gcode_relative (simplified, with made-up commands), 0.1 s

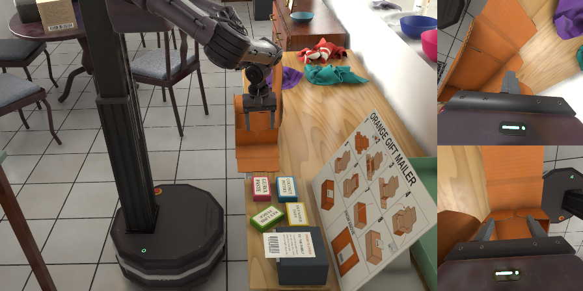R 403 -121 822, 4 0 -100, -100 0 -4, 72. L 407 162 863, 42 -16 -89, 75 62 25, 0. Base. Camera 313 -1296 1560, -4 82 -57, 100 2 -4

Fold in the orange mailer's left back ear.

T1 G91 G1 X0.0 Y0.0 Z0.0 A0.0 B0.0 C0.0 S72.5
T2 G91 G1 X6.7 Y7.4 Z-3.5 A-5.1 B2.3 C8.9 S0.0
